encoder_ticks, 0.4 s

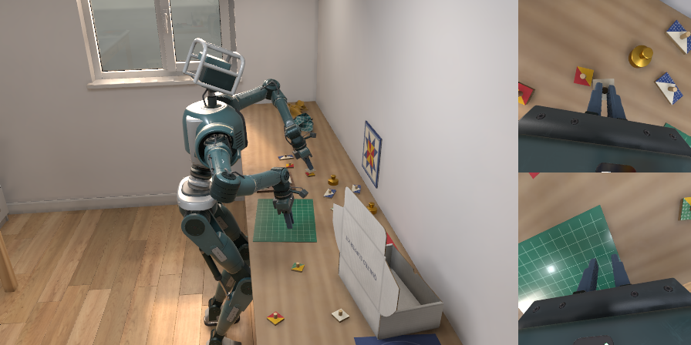R joints 103 88 -123 139 -117 72 71, 311 -334 69, 19 -6 -98, -28 -96 0, 25. L joints 102 37 -122 116 -119 65 100, 469 163 72, 41 8 -91, 19 -98 0, 10. Torso joints 399. Base. Camera 126 -1837 1026, 4 90 -44, 100 -6 -3
3215,3055,648,3624,721,2871,2853,25,3208,2470,654,3367,690,2784,3186,10,399,0,0,2048

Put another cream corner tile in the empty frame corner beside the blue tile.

3234,3194,678,3482,756,2833,2611,25,3203,2433,646,3542,604,2806,3212,0,399,0,0,2048
